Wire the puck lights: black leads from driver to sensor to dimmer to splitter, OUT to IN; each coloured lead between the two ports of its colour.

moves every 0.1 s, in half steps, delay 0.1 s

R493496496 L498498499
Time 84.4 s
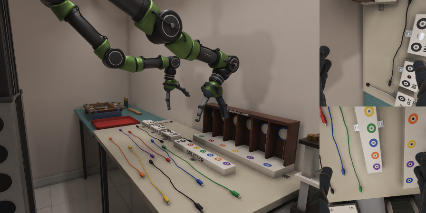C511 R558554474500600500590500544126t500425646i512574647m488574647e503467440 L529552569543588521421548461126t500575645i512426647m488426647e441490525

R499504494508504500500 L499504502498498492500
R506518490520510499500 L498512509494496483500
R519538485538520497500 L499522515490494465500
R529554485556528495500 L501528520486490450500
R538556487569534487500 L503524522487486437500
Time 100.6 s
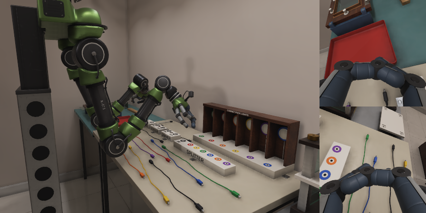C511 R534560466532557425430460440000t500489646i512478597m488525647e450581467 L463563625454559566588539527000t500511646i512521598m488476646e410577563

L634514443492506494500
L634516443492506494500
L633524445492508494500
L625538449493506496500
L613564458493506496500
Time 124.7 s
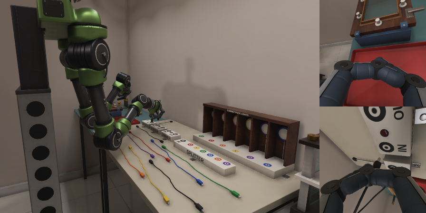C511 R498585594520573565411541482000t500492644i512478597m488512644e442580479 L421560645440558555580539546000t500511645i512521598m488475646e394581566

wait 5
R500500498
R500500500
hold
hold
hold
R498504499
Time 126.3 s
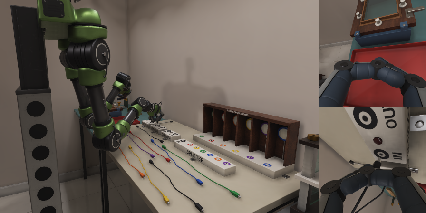C511 R498589594520573565411541482000t500492644i512478597m488512644e441581477 L421560645440558555580539546000t500511645i512521598m488475646e394581566

R500516498
R500516498500498500500
R501516498500484500500
R504518499498474500500
R501518498498490500500
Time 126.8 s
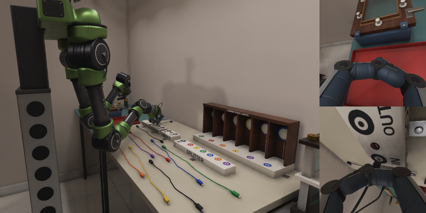C511 R498592594517572567412541478000t500492644i512478597m488512644e441581476 L421560645440558555580539546000t500511645i512521598m488475646e394581566

R500516498500510500500
R498516499498504500500
R502516500498488500500
R502516500498496500500
R500512500498514500500
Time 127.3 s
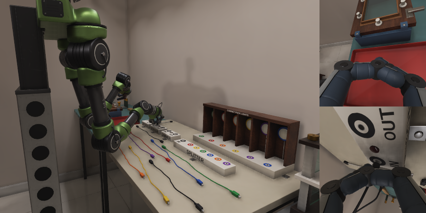C511 R498593594513572568413541474000t500492644i512478597m488512643e441581475 L420560645440558555580539546000t500511645i512521598m488475646e394581566

R498510499498520499500
R498506499500514498500
R500504498
hold
hold
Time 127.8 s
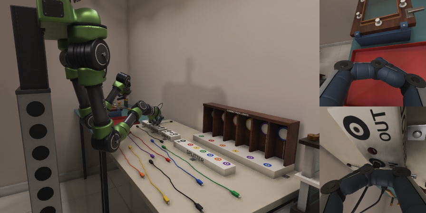C511 R497594594519572567411541482000t500492644i512478597m488512643e441581475 L421560645440558555580539546000t500511645i512521598m488475646e394581566

hold
R500510500
R500514500
hold
R501512498
R501504498
R501498498
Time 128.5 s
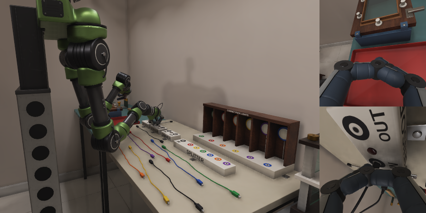C511 R497594594520572567411541482000t500492644i512478597m488511643e441581475 L421560645440558555580539546000t500511645i512521598m488475646e394581566

R501496498
hold
hold
hold
Rt500490503m500512499
Rt500484504m500510497
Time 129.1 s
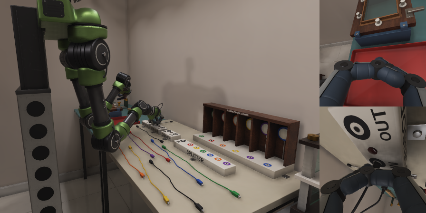C511 R498594594519572566411541481000t500492644i512478597m488512643e441581476 L421560645440558555580539546000t500511645i512521598m488475646e394581566

Rt500479504m500510497
Rt500491502m500514499
R498498499t500506499m500507503
Rt500513498m500502505
Rt500511498m500497504
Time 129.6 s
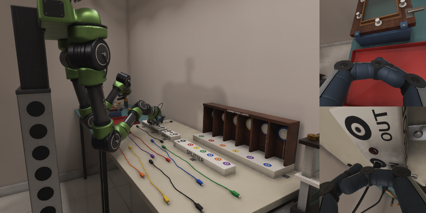C511 R498594594520572566411541482009t500477648i512478597m488527641e441581476 L421560645440558555580539546000t500511645i512521598m488475646e394581566

Rt500507498m500497503
hold
hold
R499482478
R495464454
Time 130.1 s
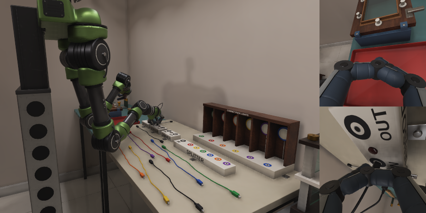C511 R498594594520572566411541482000t500489645i512478597m488525646e441581476 L421560645440558555580539546000t500511645i512521598m488475646e394581566

R489438422498502500500
R482420399495502497500
R482412385484504492500
R487418380470508485500
R502432380456510480500
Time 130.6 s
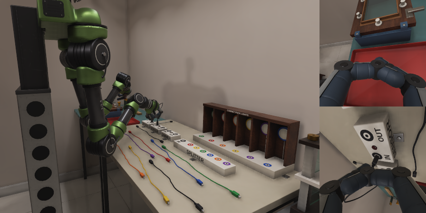C511 R495579576523575562412543481000t500489645i512478597m488525646e438582467 L421560645440558555580539546000t500511645i512521598m488475646e394581566

R516448381445512478500
R531462383439512480500
R540474387438512482500
R548482392435510487500
R550486393434508489500
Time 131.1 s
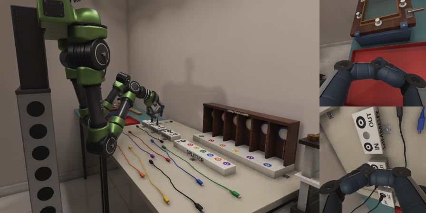C511 R501571551539588527416546470000t500489645i512478597m488525646e438582467 L421560645440558555580539546000t500511645i512521598m488475646e394581566

R551488397432504492500
R553490397431504496500
R553492398432500500500
R553492397431500504500
R553492397432496508500
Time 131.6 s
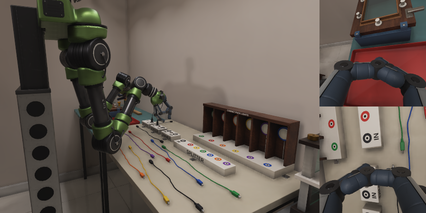C511 R512569528542589481417530453000t500489645i512478597m488525646e442581473 L421560645440558555580539546000t500511645i512521598m488475646e394581566

R554492394433494512500
R556492392438492515500
R557492389439490519500
R558492385441488521500
R560492382446486523500
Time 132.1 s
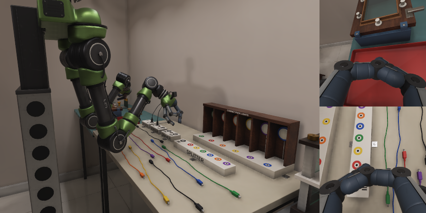C511 R524567505536575444418496442000t500489645i512478597m488525646e448580475 L421560645440558555580539546000t500511645i512521598m488475646e394581566

R562492376450484524500
R562490376456484523500
R557490381467486518500
R552492393480490511500
R541492414489494507500
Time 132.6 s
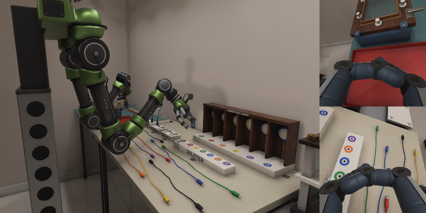C511 R538565479532559426428464441000t500489645i512478597m488525646e452580471 L421560645440558555580539546000t500511645i512521598m488475646e394581566

R529494435
R517494461
R508496482500500498500
hold
hold
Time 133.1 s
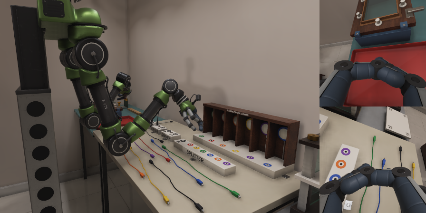C511 R543564468532557424430461441000t500489645i512478597m488525646e454580468 L421560645440558555580539546000t500511645i512521598m488475646e394581566

R498500499
hold
B498498500
B492491500
B483482500
B474472500
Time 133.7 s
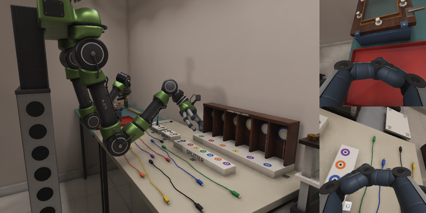C511 R543564467532557424430461441000t500489645i512478597m488525646e453580466 L420560644440558555580539546000t500511645i512521598m488475646e393581564

B467464500
B462459500
B459456500
B458454500
B459455500
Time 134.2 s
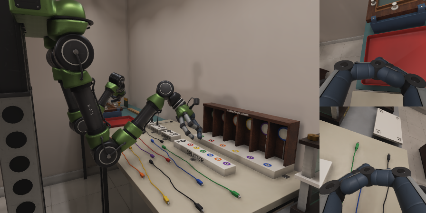C511 R536564440532557424430461441000t500489645i512478597m488525646e447580440 L414560617440558555580539546000t500511645i512521598m488475646e387581538

B461459500
B466464500
B472470500
B480478500
B488487500
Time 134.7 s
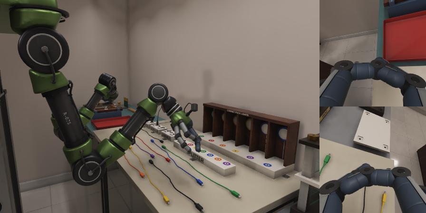C511 R529564411532557425430461440000t500489645i512478597m488525646e440580412 L407559588440557556580539546000t500511645i512521598m488475646e380581509

hold
hold
hold
hold
hold
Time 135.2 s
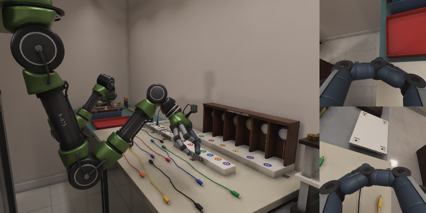C511 R529564408532557424430461441000t500489645i512478597m488525646e439580408 L407560585440558555580539546000t500511645i512521598m488475646e379581505

hold
hold
hold
hold
hold
